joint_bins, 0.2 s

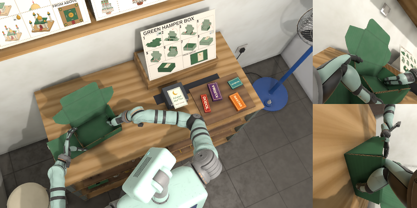R joints 53 34 -53 93 62 -46 -37, 559 -5 29, 64 7 -77, -11 99 1, 22, tips 12 21 104, 18 57 105, 4 54 105. L joints 15 41 -16 93 140 -35 -8, 513 187 72, 9 -98 -19, -99 -5 -16, 81, tips 13 22 96, 18 -97 99, 5 -103 96. Torso joints 202. Base. Camera -23 136 1604, 32 -23 -92, -46 -88 6

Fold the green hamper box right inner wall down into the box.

128 128 128 128 128 128 128 6 129 136 125 128 123 126 128 125 127 128 128 128 128 128 128 128 255 128 128 128 128 128 128 128 128 128 128 128 128 128
